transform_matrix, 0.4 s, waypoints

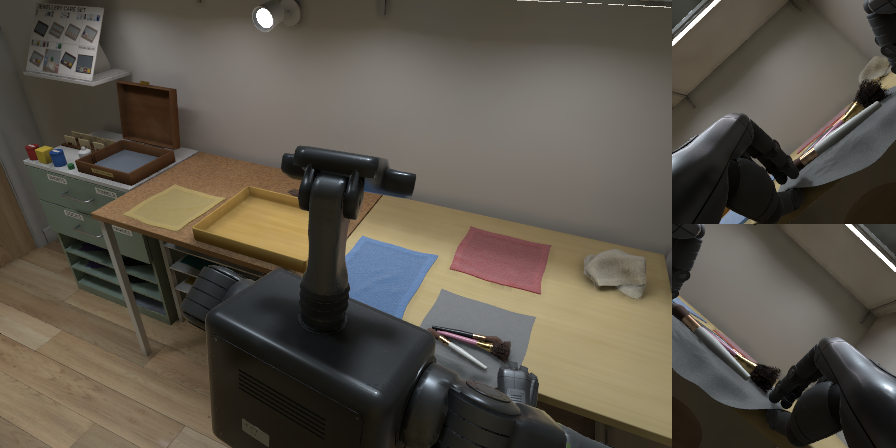R 432 -213 768, 80 17 -58, 54 24 81, 5, tips 16 28 124, 21 47 125, 4 49 125, -13 49 122, -28 51 109. L 410 -37 768, 81 3 -59, -59 10 -80, 9, tips 15 -24 124, 21 -47 124, 4 -50 126, -13 -48 122, -28 -53 110. Base. Camera -337 -272 1602, 71 46 -54, 54 -84 -1
right matrix: -0.280 0.537 0.796 0.432 0.954 0.245 0.170 -0.213 -0.104 0.807 -0.581 0.768; gripper: 0.005; thumb: 0.016 0.028 0.124; index: 0.021 0.047 0.125; middle: 0.004 0.049 0.125; ring: -0.013 0.049 0.122; little: -0.028 0.051 0.109
left matrix: -0.033 -0.586 0.810 0.410 -0.995 0.099 0.031 -0.037 -0.099 -0.804 -0.586 0.768; gripper: 0.009; thumb: 0.015 -0.024 0.124; index: 0.021 -0.047 0.124; middle: 0.004 -0.050 0.126; ring: -0.013 -0.048 0.122; little: -0.028 -0.053 0.110
base: 0.000 0.000 0.000

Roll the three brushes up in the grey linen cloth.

right matrix: -0.276 0.534 0.799 0.432 0.955 0.243 0.167 -0.213 -0.105 0.810 -0.578 0.768; gripper: 0.000; thumb: 0.015 0.038 0.124; index: 0.021 0.046 0.124; middle: 0.004 0.047 0.125; ring: -0.013 0.047 0.122; little: -0.027 0.048 0.109
left matrix: -0.032 -0.579 0.814 0.409 -0.994 0.102 0.034 -0.037 -0.103 -0.809 -0.579 0.768; gripper: 0.000; thumb: 0.015 -0.036 0.124; index: 0.021 -0.046 0.124; middle: 0.004 -0.048 0.125; little: -0.028 -0.049 0.109
